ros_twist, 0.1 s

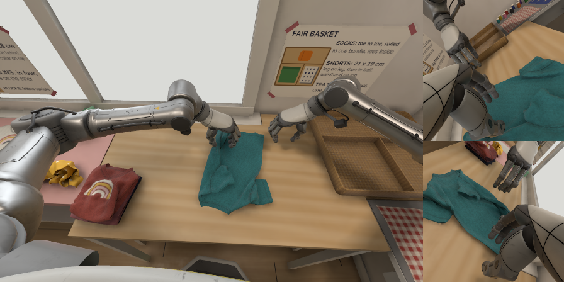R 596 -190 962, 1 -8 -100, 2 100 -8, 42, tips 14 22 134, 25 80 135, 6 80 135, -11 81 131. L 537 32 965, 2 -6 -100, -19 98 -6, 42, tips 14 -22 134, 25 -80 135, 7 -79 135, -11 -80 132. Base. Head 9 52. Camera 131 11 1494, 61 9 -79, 15 -99 0

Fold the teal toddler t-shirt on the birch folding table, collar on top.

right_twist: {linear: {x: -0.048, y: -0.064, z: -0.004}, angular: {x: 0.07, y: 0.03, z: 0.04}}
right_gripper: {position: 0.042}
right_thumb: {thumb_x: 0.000, thumb_y: 0.000, thumb_z: 0.000}
right_index: {index_x: 0.000, index_y: 0.000, index_z: 0.000}
right_middle: {middle_x: 0.000, middle_y: 0.000, middle_z: 0.000}
right_ring: {ring_x: 0.000, ring_y: 0.000, ring_z: 0.000}
left_twist: {linear: {x: 0.026, y: 0.028, z: 0.012}, angular: {x: 0.00, y: 0.00, z: 0.00}}
left_gripper: {position: 0.041}
left_thumb: {thumb_x: 0.000, thumb_y: 0.000, thumb_z: 0.000}
left_index: {index_x: 0.000, index_y: 0.000, index_z: 0.000}
left_middle: {middle_x: 0.000, middle_y: 0.000, middle_z: 0.000}
left_ring: {ring_x: 0.000, ring_y: 0.000, ring_z: 0.000}
cmd_vel: {linear: {x: 0.000, y: 0.000}, angular: {z: 0.00}}
head: {pan: 0.00, tilt: 0.00}
